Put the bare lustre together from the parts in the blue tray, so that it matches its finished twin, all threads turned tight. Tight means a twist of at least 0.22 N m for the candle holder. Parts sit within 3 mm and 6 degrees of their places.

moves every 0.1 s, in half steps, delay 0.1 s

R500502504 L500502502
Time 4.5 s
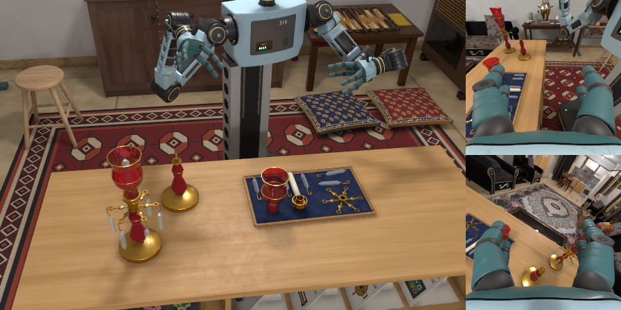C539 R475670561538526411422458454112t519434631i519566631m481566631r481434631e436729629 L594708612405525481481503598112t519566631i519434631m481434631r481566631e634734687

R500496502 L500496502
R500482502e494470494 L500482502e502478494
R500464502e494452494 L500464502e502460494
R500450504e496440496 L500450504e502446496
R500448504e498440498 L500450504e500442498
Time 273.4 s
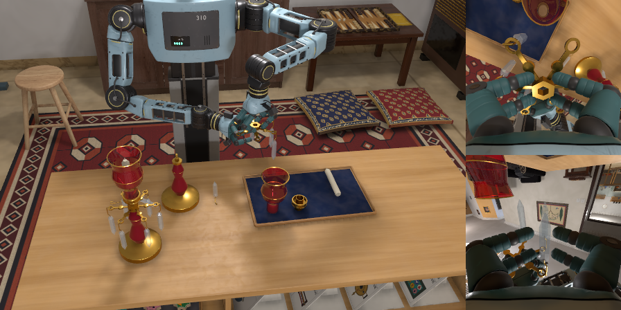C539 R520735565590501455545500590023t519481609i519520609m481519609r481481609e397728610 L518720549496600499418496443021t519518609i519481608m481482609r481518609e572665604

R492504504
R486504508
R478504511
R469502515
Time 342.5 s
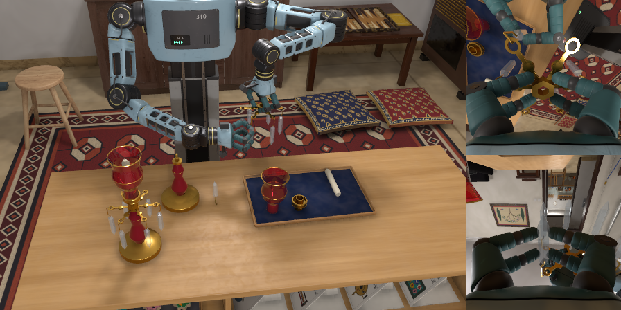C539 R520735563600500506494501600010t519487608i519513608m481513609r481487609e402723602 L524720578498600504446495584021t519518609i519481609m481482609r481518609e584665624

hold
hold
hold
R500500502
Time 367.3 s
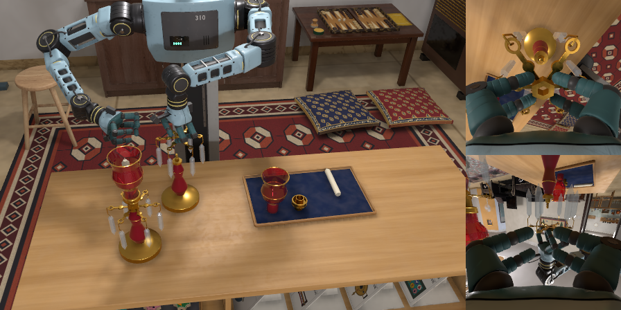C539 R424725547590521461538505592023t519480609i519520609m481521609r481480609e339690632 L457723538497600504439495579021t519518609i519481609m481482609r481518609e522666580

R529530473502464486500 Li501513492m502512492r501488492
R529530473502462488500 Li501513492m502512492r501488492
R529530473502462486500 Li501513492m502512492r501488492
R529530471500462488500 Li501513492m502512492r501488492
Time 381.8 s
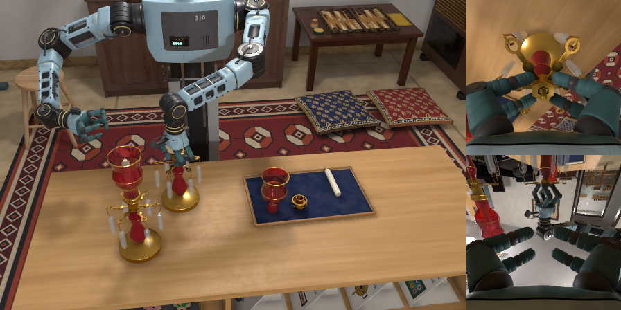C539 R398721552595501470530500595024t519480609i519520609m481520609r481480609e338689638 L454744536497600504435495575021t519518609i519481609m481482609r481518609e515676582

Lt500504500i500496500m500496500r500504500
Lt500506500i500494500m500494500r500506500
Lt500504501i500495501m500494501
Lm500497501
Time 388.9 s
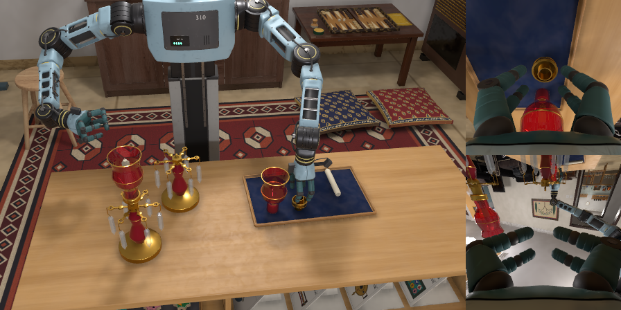C539 R398721552595501470530500595024t519480609i519520609m481520609r481480609e338689638 L556767525500600500514500401050t519533631i519467631m481467631r481533631e560685596

L502546500498498500500
hold
L502516502
hold
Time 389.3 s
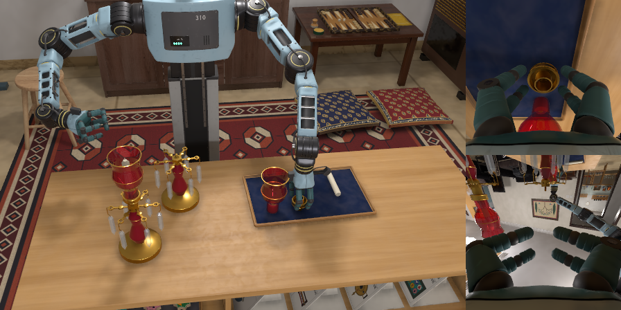C539 R398721552595501470530500595024t519480609i519520609m481520609r481480609e338689638 L556774525500600500515500401050t519533631i519467631m481467631r481533631e555689595

Lt500495500i500505500m500505500r500495500
hold
Li500505500m500505500r500495500
Lt500496500i500505500m500506500r500495500
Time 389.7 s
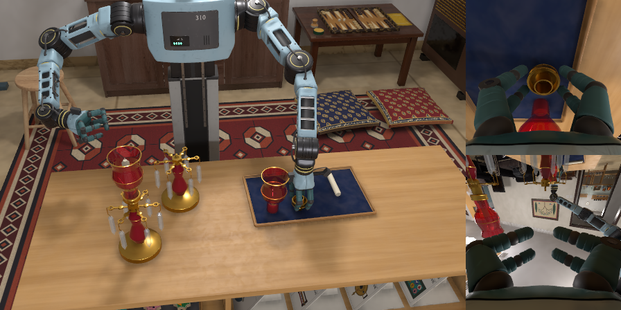C539 R398721552595501470530500595024t519480609i519520609m481520609r481480609e338689638 L556775525500600500515500401044t519530631i519470631m481470631r481530631e555689595

Lt500496500i500505500m500506500r500495500
Lt500496500i500506500m500506500r500495500
Lt500496500i500506500m500501500r500495500
Lt500496499i500508498m500509498r500492498
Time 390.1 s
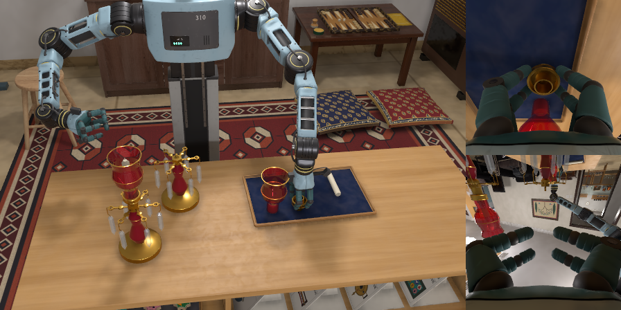C539 R398721552595501470530500595024t519480609i519520609m481520609r481480609e338689638 L556775525500600500515500401034t519525631i519475632m481474632r481526631e555689595

Lt500486496i500523492m500524491r500477492
Lt500482493i500529487m500531487r500471488
Lm500529488
Lt500483494i500527488
hold
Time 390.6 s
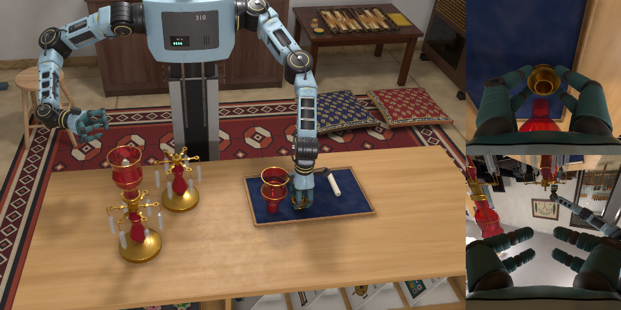C539 R398721552595501470530500595024t519480609i519520609m481520609r481480609e338689638 L556775525500600500515500401030t519523630i519477631m481477631r481524631e555689595

hold
L500478502
L502454502498500502500
L510420506490494502500
L518392515482488503500t499483494i500529487m500529487r500470487
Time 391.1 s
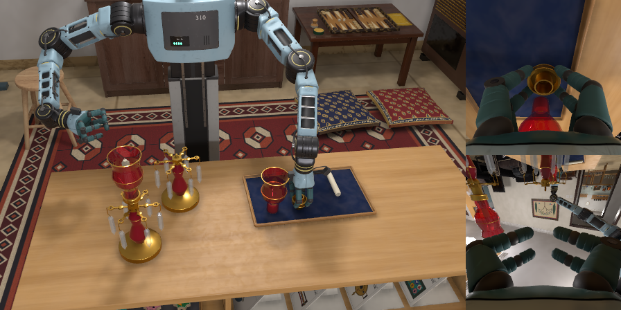C539 R398721552595501470530500595024t519480609i519520609m481520609r481480609e338689638 L556772525500600499515499401030t519523630i519477631m481477631r481524631e557688595

L521364527476482505500t499480492i500532484m500533484r500467484
L517346539474478507500t499478491i500535481m500536481r500464481
L496338548474476509500t499477491i500537480m500537480r500462480
L468340553476476509500e569432588
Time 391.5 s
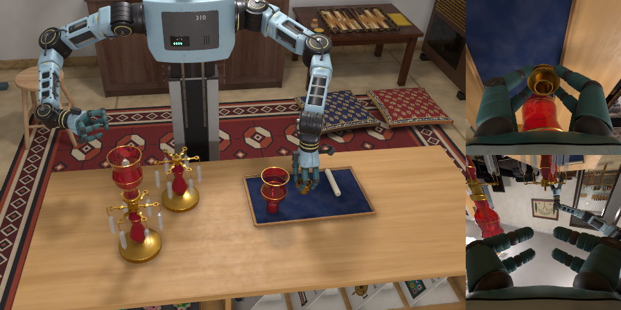C539 R398721552595501470530500595024t519480609i519520609m481520609r481480609e338689638 L559753527499599488523488403029t519523630i519477631m481477631r481523630e573677606

L434354554478476509500
L402368553482476509500
L376390548486476510500
L358406541490476510500
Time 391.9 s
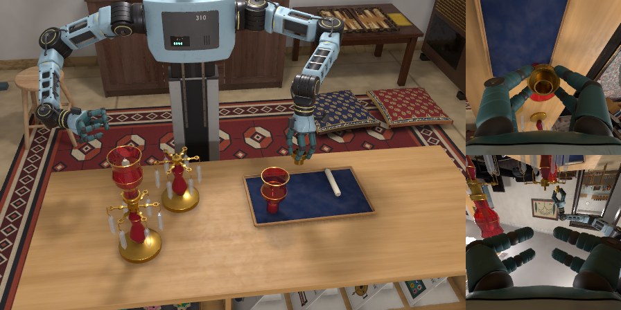C539 R398721553595501470530500595024t519480609i519520609m481520609r481480609e338689638 L551729535498597474536477410029t519523630i519478631m481477631r481523630e582668619

L345424533494478510500
L335438526498478510500
L329452518504478510500e439476408
L325464514508476508500e416474391
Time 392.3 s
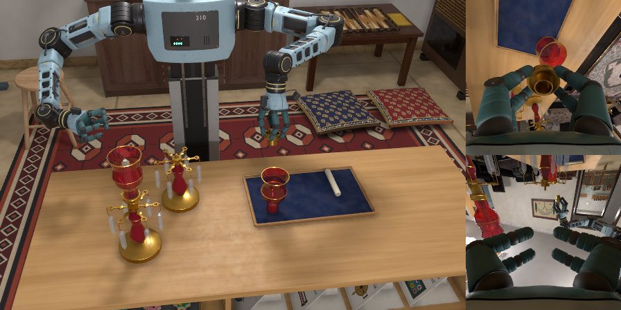C539 R398721553595501470530500595024t519480609i519520609m481520609r481480609e338689638 L528715540497595469549474416029t519523630i519478631m481477631r481523630e580665615

L324476508514476506500e398474386
L322486502516476507500
L322496496520478505500
L322506492522476505500
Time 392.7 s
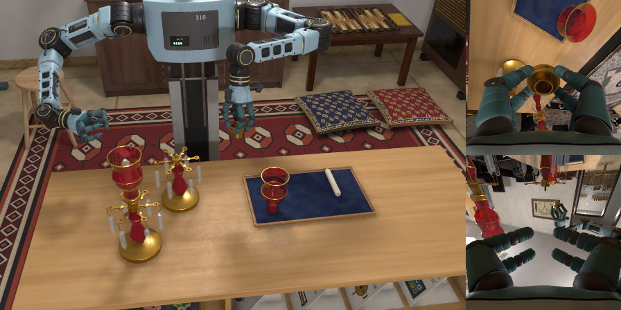C539 R398721552595501470530500595024t519480609i519520609m481520609r481480609e338689638 L500711541497597474560481422029t519523630i519478631m481477631r481523630e565662597

L324518486524476503500
L331530482526476501500
L349542481526478501500
L375552482524482501500
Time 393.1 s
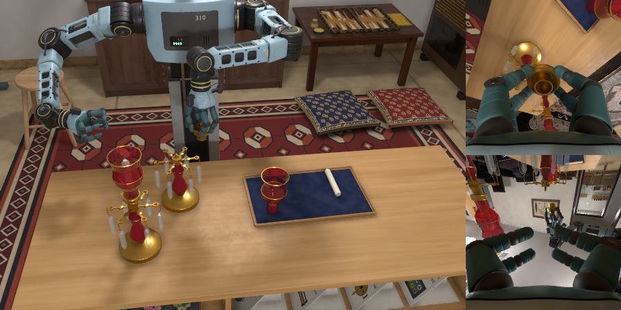C539 R398721552595501470530500595024t519480609i519520609m481520609r481480609e338689638 L472713538499599487570492429029t519523630i519478631m481477631r481523630e539662583

L414556487518486501500
L454554492
L482538497
L498522500
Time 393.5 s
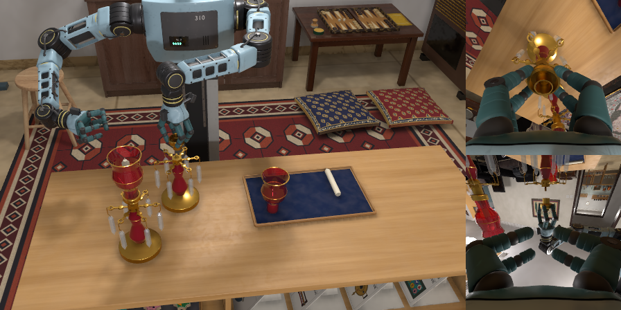C539 R398721552595501470530500595024t519480609i519520609m481520609r481480609e338689638 L455721536500600500576500435029t519523630i519478631m481477631r481523630e518667581

hold
hold
hold
hold
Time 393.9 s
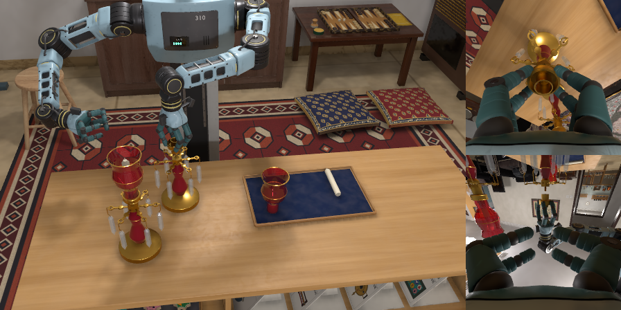C539 R398721552595501470530500595024t519480609i519520609m481520609r481480609e338689638 L454724536500600500576500436029t519523630i519478631m481477631r481523630e517668581

hold
hold
L504500502i501537480m501538479r501463480
L504500504
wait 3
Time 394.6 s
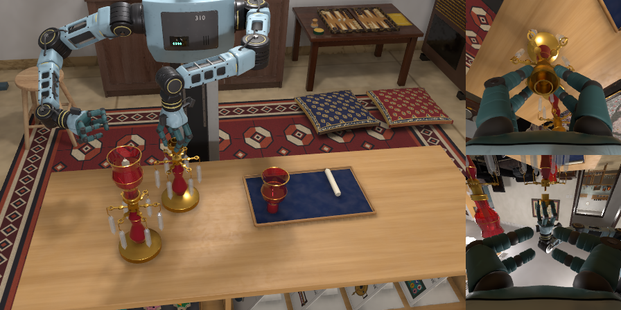C539 R398721552595501470530500595024t519480609i519520609m481520609r481480609e338689638 L455724536500600499576500436029t519523630i519478631m481477631r481523630e518668581

hold
L504504502
L504508502502500500500
L504512502
L502514502
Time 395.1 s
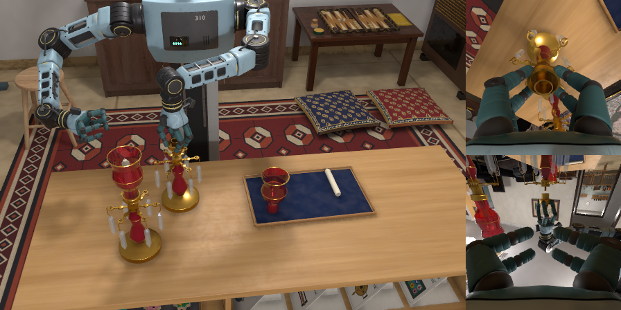C539 R398721552595501470530500595024t519480609i519520609m481520609r481480609e338689638 L455724536500600500576500436029t519523630i519478631m481477631r481523630e518668581

L502514502
L502514502i501537479m501538479r501463480
L502514502i501537479m501538479r501463480
L502516502i501537480m501538480r501463481
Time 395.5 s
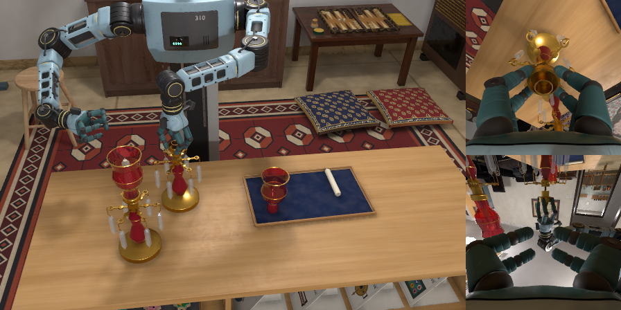C539 R398721552595501470530500595024t519480609i519520609m481520609r481480609e338689638 L455727536500600500576500435029t519523630i519478631m481477631r481523630e517669581

L502514502i501537480m501538480r501463481
L502512502i501537480m501538480r501463481
L504510502i501537480m501538480r501463481
L504510502i501537479m501538479r501463480
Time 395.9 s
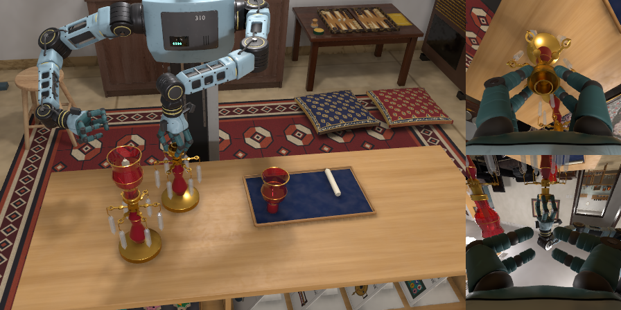C539 R398721552595501470530500595024t519480609i519520609m481520609r481480609e338689638 L455729536500600501576501435029t519523630i519478631m481477631r481523630e517670581

L502500502i501537479m501538479r501463480
Li501537480m501538480r501463481
Li501537480m501537480r501463481
Li501537480m501538480r501463481
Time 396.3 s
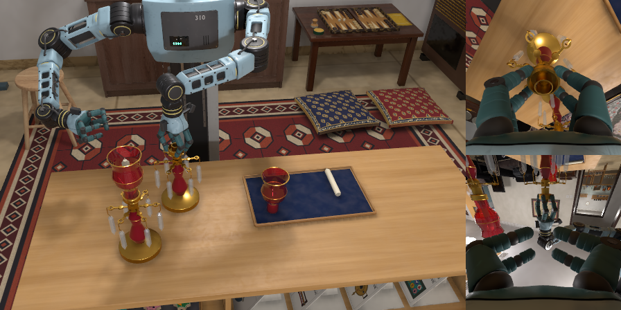C539 R398721552595501470530500595024t519480609i519520609m481520609r481480609e338689638 L455729536500600500576500436029t519523630i519478631m481477631r481523630e517671581

Li501537480m501538480r501463481
Li501537480m501538480r501463481
L504500502500508500500i501537480m501538480r501463481
L504500502500546500500i502537480m502538480r502463481
L504500502500590500500i502537479m502538479r502463480
L504500502500626500500i502537479m502538479r502463480
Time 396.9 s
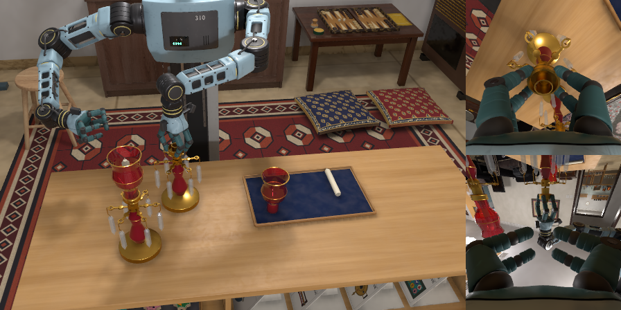C539 R398721552595501470530500595024t519480609i519520609m481520609r481480609e338689638 L455729536500600500573501431029t519523630i519478631m481477631r481523630e517671581

L504500502498644500500i502537480m502538480r502463481
L504500502498650500500i502537480m502538480r502463481
L504500502498652502500i502537480m502538480r502463481
L502500502500652500500i502537479m502538479r502463480
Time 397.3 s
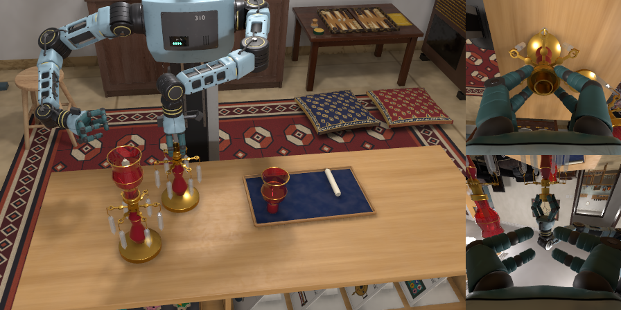C539 R398721552595501470530500595024t519480609i519520609m481520609r481480609e338689638 L455729536500600500509500400029t519523630i519478631m481477631r481523630e517670581

L502500502500652500500i502537479m502538479r502463480
L502500502500652500500i502537480m502538480r502463481
L502500502500652502500i502537480m502538480r502463481
L502500502500652502500i502537479m502538479r502463480
